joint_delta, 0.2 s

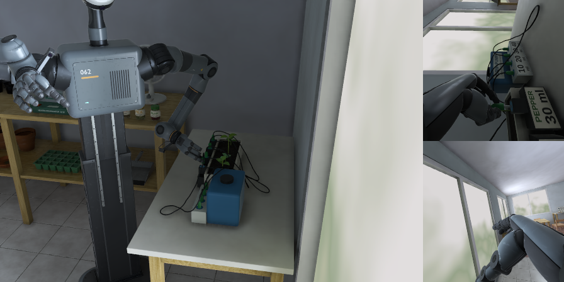R joints -52 100 76 139 -136 46 -56, 504 -207 636, 72 51 -47, 69 -58 44, 96, tips 17 -13 122, 29 106 123, 6 107 125, -18 107 121. L joints -42 69 -70 102 -82 -97 105, 67 392 134, 32 76 -57, -94 19 -28, 1, tips 17 -34 124, 25 -58 125, 6 -45 64, -14 -43 56. Torso joints 849. Base. Camera 1576 -243 997, -82 37 -43, 41 91 1

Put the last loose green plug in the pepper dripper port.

L502496500497500501500499t503491498i499509497m500500500r500500500 B500500500
